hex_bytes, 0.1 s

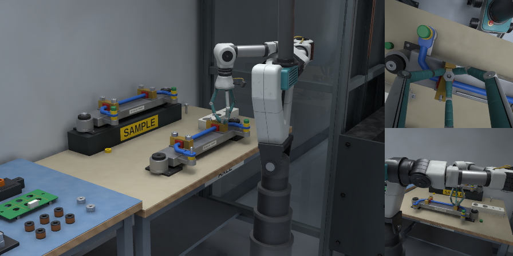R 139 713 2228, 0 100 1, -75 0 -67, 18, tips 0 -15 198, 14 8 199, -13 8 199. Base. Camera 1648, 0 32 95, 100 0 0

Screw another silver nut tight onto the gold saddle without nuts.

7F97FD8018057FE84EF8E8007CC80D84782C81A7AD82D81A800800800
